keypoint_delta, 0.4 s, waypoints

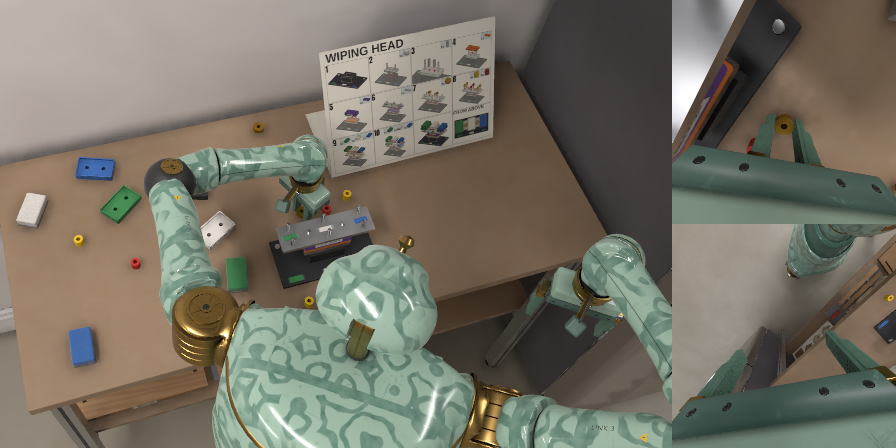R 508 1198 528, 0 100 0, -95 0 30, 110. L 64 1491 893, 0 100 0, -70 0 72, 25. Base. Camera 1506, 8 86 50, 100 -9 0

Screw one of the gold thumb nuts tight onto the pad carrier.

R500500500501500499501500499 L500449495516501482485501521 B500500499
